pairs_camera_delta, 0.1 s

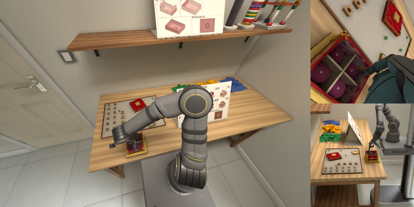R -106 230 612, 28 82 50, -6 -50 86, 61, tips 13 -11 103, 13 89 104, 6 36 62. Base. Camera 715, 0 -67 -75

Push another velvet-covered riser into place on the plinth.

position x=-1 y=+15 z=+20 rotation rx=+0.0 ry=+0.1 rz=+0.1 grip=+1 thumb thumb_x=+0 thumb_y=+0 thumb_z=+0 index index_x=+0 index_y=-1 index_z=+0 middle middle_x=+0 middle_y=+0 middle_z=-1 | base forward=+0 left=+0 turn_left=+0.0
